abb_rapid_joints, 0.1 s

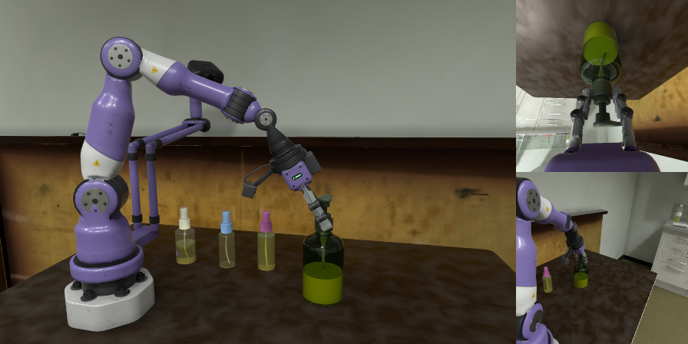R joints -22 7 112 6 31 6, 367 124 153, 49 10 -87, -20 98 1, 32. Camera 406 -500 347, -25 95 -17, 97 25 -1
MoveAbsJ [-22.2,7.3,111.8,6.0,31.2,6.4], vmax, fine, tool0;
g_MoveTo 32.3;

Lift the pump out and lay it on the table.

MoveAbsJ [-20.5,6.6,110.9,3.2,32.8,3.0], vmax, fine, tool0;
g_MoveTo 22.4;
